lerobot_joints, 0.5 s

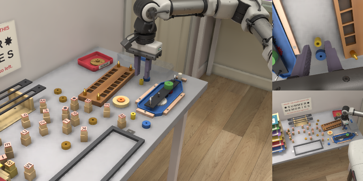R joints 42 103 -84 108 -76 92 -34, 697 111 44, 0 0 -100, 98 20 0, 26. Torso joints 485. Camera 60 888 602, 55 -65 -53, -74 -67 5
{"j1.pos": 41.6, "j2.pos": 102.6, "j3.pos": -83.9, "j4.pos": 107.7, "j5.pos": -76.2, "j6.pos": 92.0, "j7.pos": -34.4, "grip.pos": 24, "t1.pos": 485.0}

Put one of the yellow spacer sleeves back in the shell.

{"j1.pos": 41.7, "j2.pos": 101.1, "j3.pos": -86.1, "j4.pos": 108.7, "j5.pos": -78.4, "j6.pos": 90.1, "j7.pos": -33.4, "grip.pos": 24, "t1.pos": 485.0}
